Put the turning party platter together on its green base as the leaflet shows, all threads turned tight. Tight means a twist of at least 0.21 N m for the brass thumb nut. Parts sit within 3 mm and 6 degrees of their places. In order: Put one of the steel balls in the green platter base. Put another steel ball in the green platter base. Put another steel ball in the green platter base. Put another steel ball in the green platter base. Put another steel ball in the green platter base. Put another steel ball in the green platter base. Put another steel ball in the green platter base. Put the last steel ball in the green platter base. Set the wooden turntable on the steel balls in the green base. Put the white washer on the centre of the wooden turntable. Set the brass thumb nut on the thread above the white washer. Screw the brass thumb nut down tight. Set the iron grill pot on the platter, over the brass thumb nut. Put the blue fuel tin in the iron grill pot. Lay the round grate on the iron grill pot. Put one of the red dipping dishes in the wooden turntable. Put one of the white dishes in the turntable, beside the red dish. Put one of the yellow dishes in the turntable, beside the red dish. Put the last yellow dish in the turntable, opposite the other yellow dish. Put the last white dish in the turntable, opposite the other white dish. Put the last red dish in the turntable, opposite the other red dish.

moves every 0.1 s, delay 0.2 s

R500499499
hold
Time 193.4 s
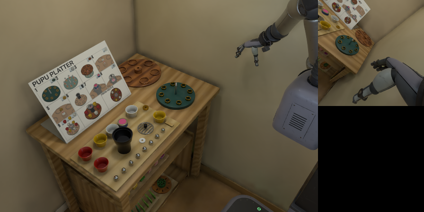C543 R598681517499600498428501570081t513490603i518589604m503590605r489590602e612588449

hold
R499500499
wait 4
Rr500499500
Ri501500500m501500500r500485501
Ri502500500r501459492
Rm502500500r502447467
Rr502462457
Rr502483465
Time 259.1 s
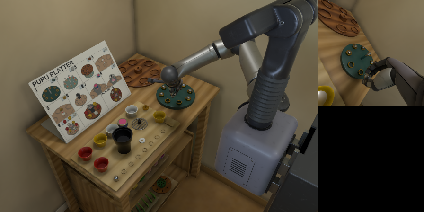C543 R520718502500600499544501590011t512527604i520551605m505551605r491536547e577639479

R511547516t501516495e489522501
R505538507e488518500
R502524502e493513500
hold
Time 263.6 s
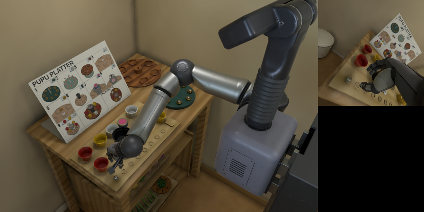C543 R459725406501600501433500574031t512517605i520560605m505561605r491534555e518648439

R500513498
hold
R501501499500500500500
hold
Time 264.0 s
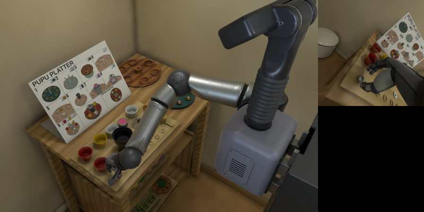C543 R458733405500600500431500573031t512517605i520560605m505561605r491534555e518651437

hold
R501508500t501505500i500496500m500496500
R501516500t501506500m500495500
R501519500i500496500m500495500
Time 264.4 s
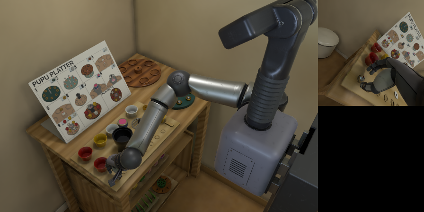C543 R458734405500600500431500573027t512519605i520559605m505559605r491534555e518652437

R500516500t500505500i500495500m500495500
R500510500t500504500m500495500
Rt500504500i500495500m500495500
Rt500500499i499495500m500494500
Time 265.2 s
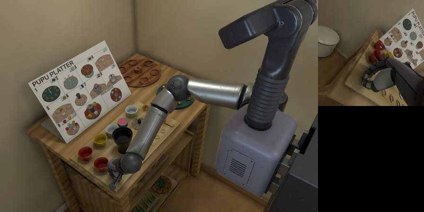C543 R458740405500600500432500573015t512523604i520551606m505551606r491534555e517655436

Rt501514496i499495498
hold
Ri499494498m500493497r500500498
R500498500t501513496i499493498m500492497r500500498
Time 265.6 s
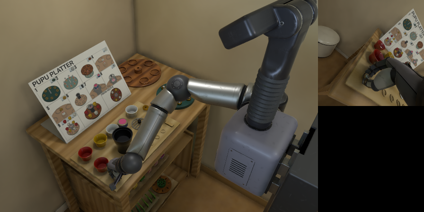C543 R458740404500600500431500573012t512527604i520552605m505551605r491534553e517655436

R501489500t501514496r500500498
R501476501r500500498
R502459502500502500500r500501498
R504445506500505500500
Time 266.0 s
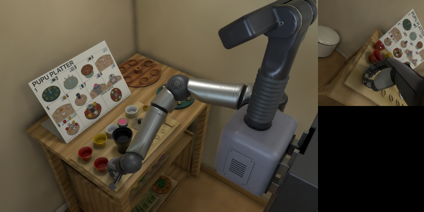C543 R458737405500600500431500573012t512527604i520551605m505551605r491534550e517654436

R507436514500508500500t501515495i499492497r500501498e510463518
R511435523500511500500e516464525
R518444536500514500500t502516495m500492496r500501498
R524458548500515500500
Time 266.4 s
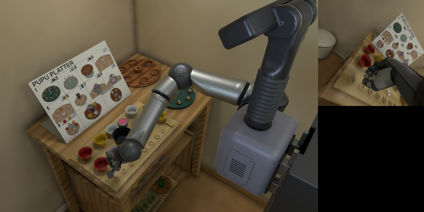C543 R460720408500600500437500577012t512527604i520551605m505551605r491535548e520643442

R529477558500517500500r500501499
R532492564500517500500
R533504567501518500500
R533509567501518500500
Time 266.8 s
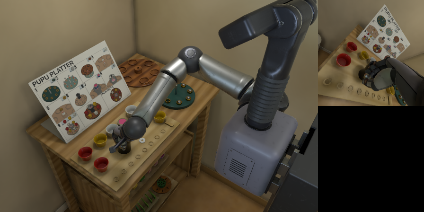C543 R468710424500600499451500587011t513527604i520551605m505550605r491536547e529636453

R533512567500519499500
R533512567500519499500e537505532
R533513567500520499500e538506530
R533513567500520500500e538507527
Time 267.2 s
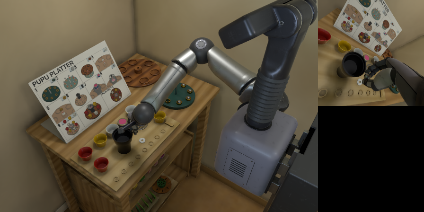C543 R479713448500600500471500596011t513527604i520551605m505550605r491536547e540635464

R533513567501519500500e537509524
R533513567501519500500e537507521
R534513567501519500500e535508518
R534513567500519500500e532508515
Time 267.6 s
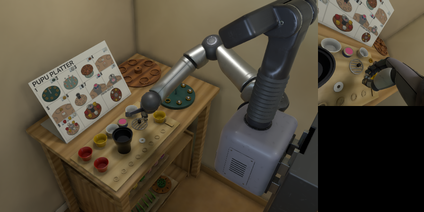C543 R488717466500600500489500599011t513527604i520551605m505550605r491536547e552638472

R533512567500518500500e531507513
R533513567500517500500e528509511
R533514567501517500500e525510509
R533516566501516500500e523514508
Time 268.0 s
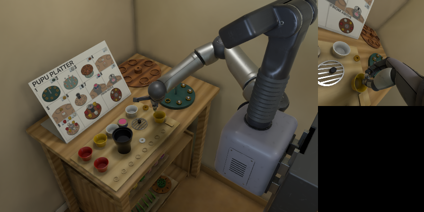C543 R500722490500600499511501599011t513527604i520551605m505550605r491536547e562640476

R531521561501515500500
R527525554500513500500
R520528539
R512527523
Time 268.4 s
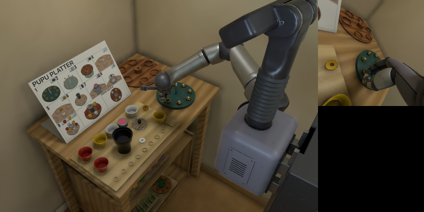C543 R509729509500600499526501596011t513527604i520551605m505550605r491536547e567645478

R505519510501502500500
R502511503
hold
hold
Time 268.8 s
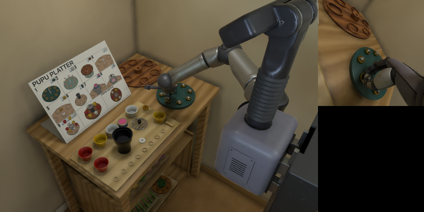C543 R511735513500600500529500596011t513527604i520551605m505550605r491536547e566649478

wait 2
Rt500508498i499496499m500496499
R501500499t499500500i500500501m500500501
Rt500499500i500502500m500502500
Rt500498500i500503500m500503500
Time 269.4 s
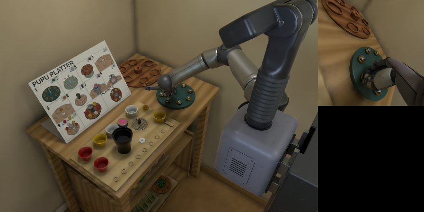C543 R511735513500600500529500596012t513526605i520551605m505550605r491536547e566649478

R501500499t500497499i500504499m500504499
R500498499t500493500i500508500m500510501r500499502
R500494499t500494500i500506500m500511501r500499504
R500488499m500509500r500500505
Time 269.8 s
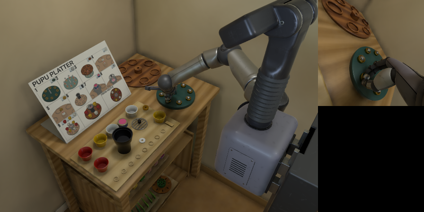C543 R511735513500600500529500596018t512523604i520555605m505553604r491536547e567649478

R500479499m500502500r500499505
R500471499r500499504
R500463498m500498500r500499503
R500457498
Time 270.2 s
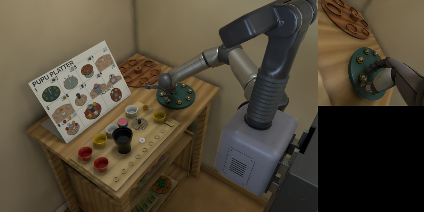C543 R511732513500600500529500596031t512518605i520560605m505562605r491535552e568646478

R500458498r500500501
R500463499r500500501
R500475499
R500485499
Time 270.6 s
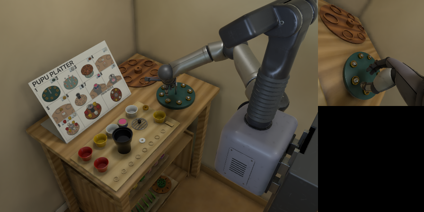C543 R511720513500600500529500596030t512517605i520560605m505561605r491534555e572641479

hold
hold
hold
hold
